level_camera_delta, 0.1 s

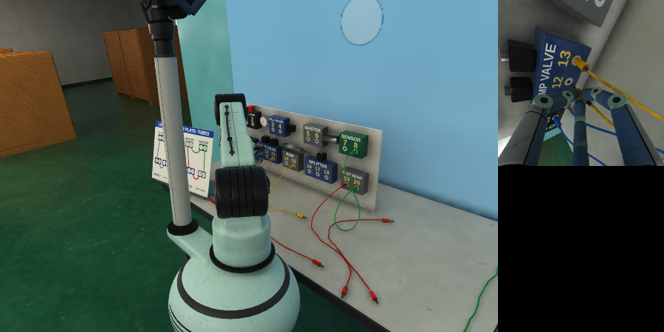R 6 622 1462, 51 63 58, -57 76 -31, 6, tips 0 -12 147, 10 3 145, -10 4 145. Base. Camera 738, -3 41 91, 100 7 0

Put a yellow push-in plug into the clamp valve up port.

R501500501499500501494t500500500i490499495m510499495 B500500500
